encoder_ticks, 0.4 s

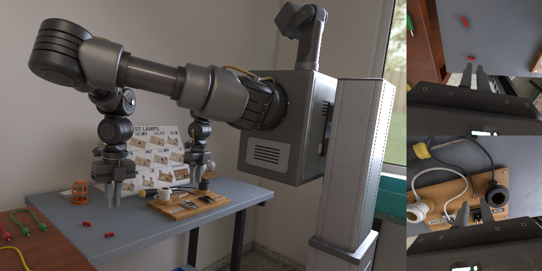R joints 101 0 -117 100 -62 7 10, 460 -20 79, 0 0 -100, -1 -100 0, 26. L joints 111 60 -127 127 -69 -3 -36, 391 391 96, 0 0 -100, -17 -99 0, 12. Torso joints 743. Base. Camera -284 787 403, 66 -74 -12, -73 -67 9
3203,2046,719,3191,1346,2126,2161,26,3313,2728,600,3498,1268,2016,1637,12,743,0,0,2048

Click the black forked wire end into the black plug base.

3203,2046,719,3191,1346,2126,2161,26,3332,2740,577,3491,1274,2021,1609,12,743,0,0,2048
